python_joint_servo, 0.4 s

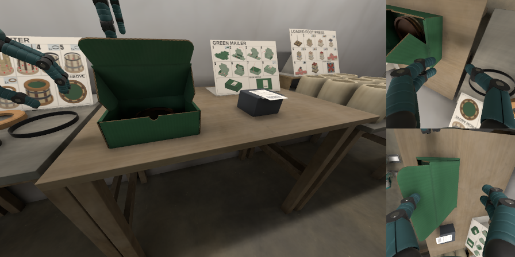R joints 116 25 -64 68 81 -98 62, 571 51 1031, 22 -1 -97, 97 8 22, 117, tips 0 -68 145, 12 66 147, -12 66 147. L joints 83 79 -63 107 94 -57 -35, 544 213 915, 29 -37 -88, -7 91 -41, 55, tips 0 37 146, 12 -35 147, -12 -35 147. Torso joints 434. Base. Head -15 31. Camera 190 -23 993, 83 -22 -52, -26 -97 0
right.servo_j([2.021, 0.442, -1.124, 1.189, 1.415, -1.704, 1.081])
right.gripper.move(0.117)
right.move_thumb(0.000, -0.068, 0.145)
right.move_index(0.012, 0.066, 0.147)
right.move_middle(-0.012, 0.066, 0.147)
left.servo_j([1.455, 1.377, -1.108, 1.865, 1.632, -1.000, -0.619])
left.gripper.move(0.055)
left.move_thumb(0.000, 0.037, 0.146)
left.move_index(0.012, -0.035, 0.147)
left.move_middle(-0.012, -0.035, 0.147)
torso.move(0.434)
base.move(0.000, 0.000, 0.000)
head.move(-0.263, 0.542)

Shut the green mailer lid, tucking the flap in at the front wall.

right.servo_j([2.021, 0.443, -1.124, 1.190, 1.415, -1.703, 1.081])
right.move_thumb(0.000, -0.068, 0.146)
left.servo_j([1.480, 1.182, -1.090, 1.422, 1.923, -1.249, -1.061])
left.gripper.move(0.068)
left.move_thumb(0.000, 0.043, 0.146)
left.move_index(0.012, -0.042, 0.147)
left.move_middle(-0.012, -0.042, 0.147)
head.move(-0.261, 0.542)
